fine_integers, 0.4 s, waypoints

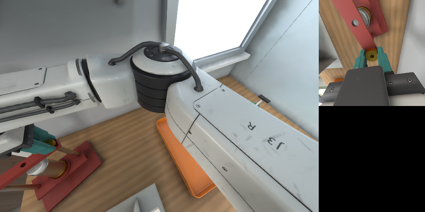R 640 513 225, 0 0 -100, 90 44 0, 28. Base. Head -6 54. Camera 515 188 550, 58 -6 -81, -10 -99 0
64048,51256,22455,-16607,-26642,27,2830,0,0,0,-1010,9488

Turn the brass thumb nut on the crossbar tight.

64083,51279,22426,-26010,-17570,16,1939,21,-4,2,-1016,9498
